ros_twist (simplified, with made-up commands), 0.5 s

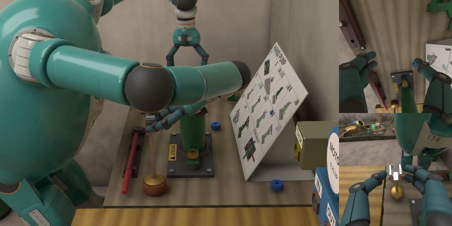R 310 -195 202, -86 -1 -51, -1 100 0, 38, tips 0 -28 146, 12 27 146, -12 27 147. L 385 264 163, 1 1 -100, 98 -21 0, 83, tips 0 51 145, 12 -50 146, -12 -49 147. Base. Camera 437 -1281 757, -7 90 -44, 100 6 -4

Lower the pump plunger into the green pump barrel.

right_twist: {linear: {x: -0.004, y: 0.000, z: -0.003}, angular: {x: 0.00, y: 0.00, z: 0.00}}
right_gripper: {position: 0.027}
right_thumb: {thumb_x: 0.000, thumb_y: 0.011, thumb_z: 0.000}
right_index: {index_x: 0.000, index_y: -0.010, index_z: 0.000}
right_middle: {middle_x: 0.000, middle_y: -0.010, middle_z: 0.000}
left_twist: {linear: {x: 0.000, y: 0.000, z: 0.000}, angular: {x: 0.00, y: 0.00, z: 0.00}}
left_gripper: {position: 0.083}
left_thumb: {thumb_x: 0.000, thumb_y: 0.000, thumb_z: 0.000}
left_index: {index_x: 0.000, index_y: 0.000, index_z: 0.000}
left_middle: {middle_x: 0.000, middle_y: 0.000, middle_z: 0.000}
cmd_vel: {linear: {x: 0.000, y: 0.000}, angular: {z: 0.000}}
